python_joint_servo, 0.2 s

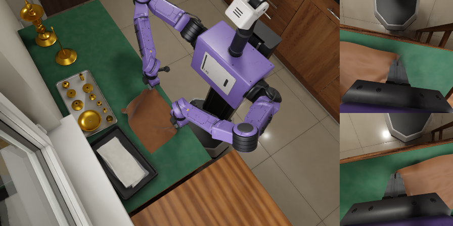R joints 136 68 30 141 64 80 -130, 332 -243 40, 0 0 -100, 13 99 0, 3. L joints 116 17 57 117 -57 -68 100, 367 20 41, 0 0 -100, 13 99 0, 2. Torso joints 694. Base. Camera 796 329 1335, -31 -27 -91, -76 65 7
right.servo_j([2.368, 1.185, 0.516, 2.456, 1.124, 1.388, -2.273])
right.gripper.move(0.003)
left.servo_j([2.029, 0.293, 0.996, 2.042, -0.998, -1.188, 1.744])
left.gripper.move(0.002)
torso.move(0.694)
base.move(0.000, 0.000, 0.000)

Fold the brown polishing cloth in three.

right.servo_j([2.338, 1.197, 0.479, 2.499, 1.054, 1.358, -2.210])
right.gripper.move(0.000)
left.servo_j([2.021, 0.279, 0.965, 2.089, -1.065, -1.135, 1.792])
left.gripper.move(0.000)
